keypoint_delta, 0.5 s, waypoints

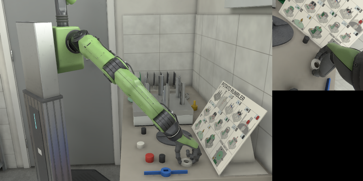R 199 585 893, 0 100 0, 98 0 17, 38, tips 15 19 124, 25 72 126, 7 73 125, -10 41 61. Base. Camera 1360, -1 30 95, 100 2 0

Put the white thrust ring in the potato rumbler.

R500490500516500499485500500t502522495i498489498m500489497r500501496 B500500500
